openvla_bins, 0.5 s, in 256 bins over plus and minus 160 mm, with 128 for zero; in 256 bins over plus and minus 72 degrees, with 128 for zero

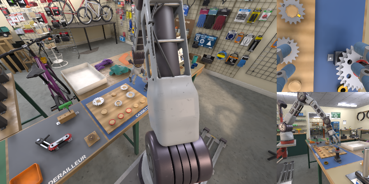R -9 -113 858, -4 49 87, 67 -64 39, 96, tips 18 -57 147, 18 56 147, -18 55 147, -18 -55 147. Base. Camera 631, 0 -75 -67

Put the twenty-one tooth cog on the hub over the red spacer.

46 162 109 127 119 124 166 128 129 128 128 124 128 128 125 128 128 132 128 128 128 128
